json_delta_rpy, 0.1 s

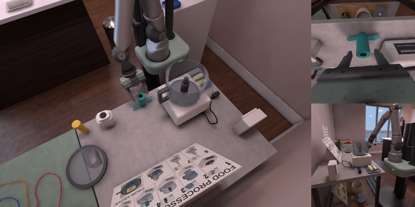R 313 -253 87, 47 3 -88, -6 100 0, 68. Base. Camera 735 -347 747, -45 19 -87, 48 88 -6

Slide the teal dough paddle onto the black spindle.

{"arm": {"position": {"x": 2.5, "y": 0.6, "z": -4.7}}}
